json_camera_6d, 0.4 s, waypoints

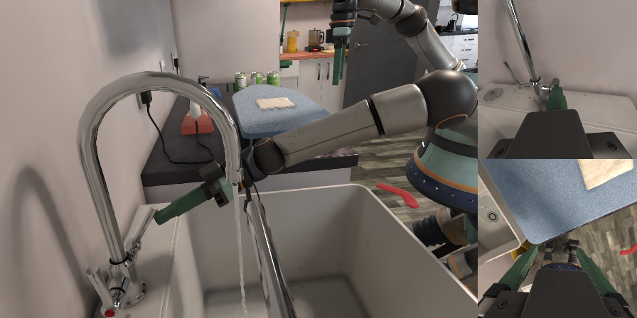R 294 -240 843, 6 90 42, 41 -41 81, 80. L -139 105 515, -86 49 -12, -34 -39 86, 0. Camera 1262, -6 -90 -43
{"right": {"position": [0.294, -0.240, 0.843], "rotation": [-0.910, -0.130, 0.394, 0.411, -0.408, 0.815], "gripper": 0.080}, "left": {"position": [-0.139, 0.105, 0.515], "rotation": [-0.369, -0.784, -0.499, -0.340, -0.386, 0.858], "gripper": 0.000}}

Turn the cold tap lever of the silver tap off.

{"right": {"position": [0.293, -0.240, 0.843], "rotation": [-0.910, -0.129, 0.395, 0.412, -0.408, 0.815], "gripper": 0.080}, "left": {"position": [-0.173, 0.092, 0.504], "rotation": [-0.356, -0.795, -0.492, -0.327, -0.387, 0.862], "gripper": 0.000}}
